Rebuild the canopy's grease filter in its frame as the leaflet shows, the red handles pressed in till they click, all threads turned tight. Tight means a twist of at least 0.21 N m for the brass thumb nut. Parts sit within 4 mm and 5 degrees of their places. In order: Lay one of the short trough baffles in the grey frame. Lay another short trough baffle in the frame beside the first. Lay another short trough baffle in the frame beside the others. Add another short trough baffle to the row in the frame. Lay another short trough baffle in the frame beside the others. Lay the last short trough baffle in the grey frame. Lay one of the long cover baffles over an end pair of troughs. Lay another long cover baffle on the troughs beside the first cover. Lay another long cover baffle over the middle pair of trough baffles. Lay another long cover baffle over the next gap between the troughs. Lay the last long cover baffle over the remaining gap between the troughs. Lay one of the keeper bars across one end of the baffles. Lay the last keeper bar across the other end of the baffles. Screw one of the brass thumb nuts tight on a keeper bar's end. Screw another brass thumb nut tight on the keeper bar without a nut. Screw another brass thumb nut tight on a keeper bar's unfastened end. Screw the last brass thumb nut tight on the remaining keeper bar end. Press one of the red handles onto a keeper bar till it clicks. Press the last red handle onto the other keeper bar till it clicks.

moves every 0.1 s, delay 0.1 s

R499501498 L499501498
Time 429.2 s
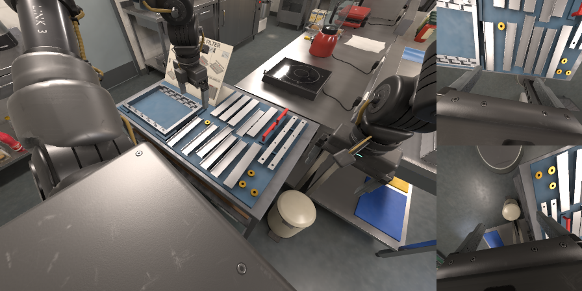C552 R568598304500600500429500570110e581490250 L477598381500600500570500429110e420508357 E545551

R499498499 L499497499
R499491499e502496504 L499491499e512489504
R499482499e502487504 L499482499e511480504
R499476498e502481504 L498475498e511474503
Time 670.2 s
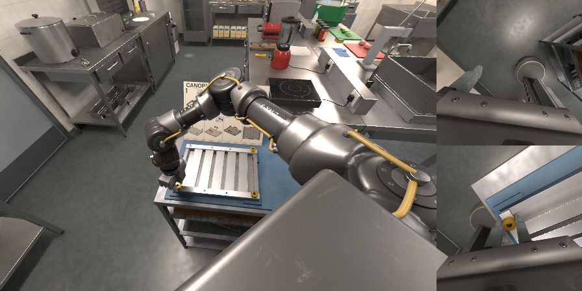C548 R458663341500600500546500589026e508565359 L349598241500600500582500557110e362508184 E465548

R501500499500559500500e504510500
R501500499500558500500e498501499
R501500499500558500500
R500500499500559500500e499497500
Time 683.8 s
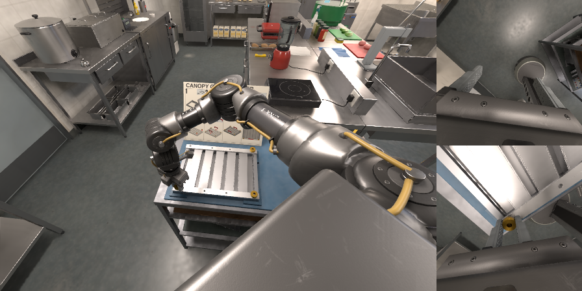C548 R458664341500600500579500439026e509570359 L349598241500600500582500557110e362507184 E465548

R500500499500559500500e500500500
R500500499500559500500
R499500499500559500500e500500500
R499500499500560501500e500500500
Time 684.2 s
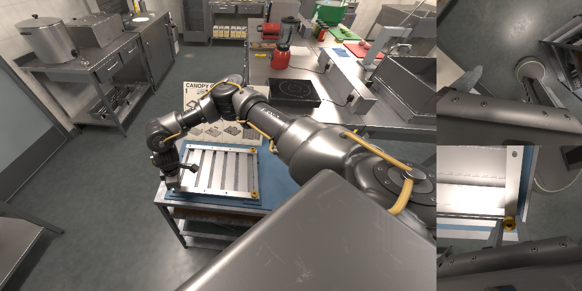C548 R458664341500600500518500402026e509570359 L349598241500600500582500557110e362507184 E465548

R499500499500555501510
R500500500500536500500
R500500500500515500500
hold
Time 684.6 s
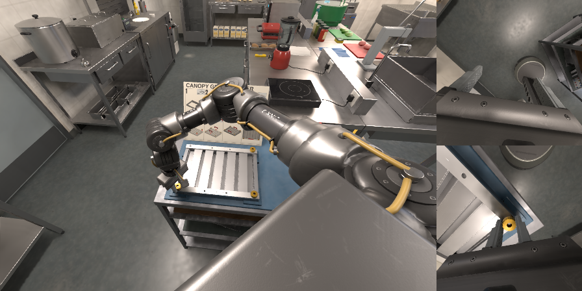C548 R458664340500600500440500420032e510572359 L349598241500600500582500557110e362507184 E465548

R500500499500497500500
R500500500500477500500
R500500500500455500500
R500500500500443500500e495486500
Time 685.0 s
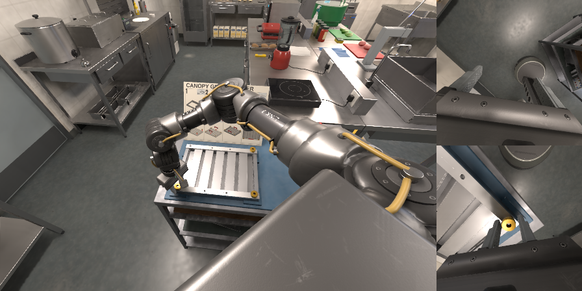C548 R458664340500600500447500415036e510572359 L349598241500600500582500557110e362507184 E465548

R500500500500441500500
R500499500500442500500
R500500500500441500500e494486499
R500499500500441500500
